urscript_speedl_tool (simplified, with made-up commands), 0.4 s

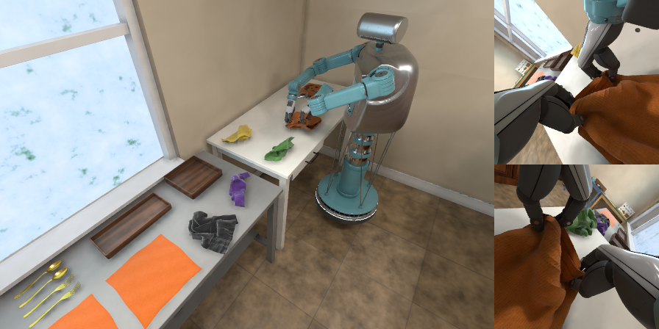R 247 906 1502, 2 100 4, -47 4 -88, 0, tips 14 43 122, 21 56 125, 3 55 125. L 336 874 1431, -4 100 -2, 90 4 44, 2, tips 17 -43 122, 21 -60 126, 4 -58 125. Base. Camera 1759, -3 65 76, 100 4 0

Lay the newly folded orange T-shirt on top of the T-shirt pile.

right: speedl(in_tool([0.000, 0.003, 0.007, 0.02, 0.01, 0.00]), a=5)
right: rq_move(255)
right: set_thumb([-0.010, -0.063, 0.041])
right: set_index([0.003, 0.045, 0.025])
right: set_middle([-0.002, 0.025, 0.013])
left: speedl(in_tool([0.001, -0.002, -0.016, 0.08, 0.00, 0.04]), a=5)
left: rq_move(255)
left: set_thumb([0.000, 0.000, 0.000])
left: set_index([0.000, 0.000, 0.000])
left: set_middle([0.000, 0.000, 0.000])
set_base([0.000, 0.000, 0.000])
